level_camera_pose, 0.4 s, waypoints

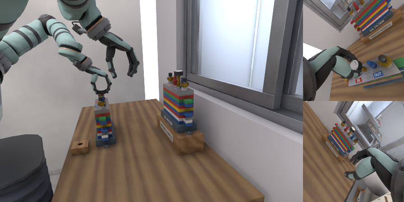R -86 68 522, 0 100 1, 90 -1 43, 33, tips 13 16 105, 20 62 105, 6 62 106. L -222 172 765, -1 100 1, -84 -1 -55, 29, tips 12 -19 104, 20 -60 105, 5 -61 105. Base. Camera 1180, -1 28 96, 100 5 0
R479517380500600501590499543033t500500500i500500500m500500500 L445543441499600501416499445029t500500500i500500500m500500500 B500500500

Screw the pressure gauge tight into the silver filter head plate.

R478517381500600500590499543033 L444543441500600501401500517014t499487497i499507499m500508498
